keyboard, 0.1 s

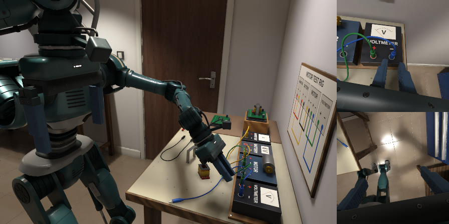R -158 144 326, 0 100 0, -36 0 -93, 110. L 190 388 543, 57 74 -36, -52 -2 -85, 22. Base. Camera 500, 0 32 95, 100 -1 0

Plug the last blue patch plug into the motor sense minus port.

L> a10 r7 w3 i1 q3 j5 z8
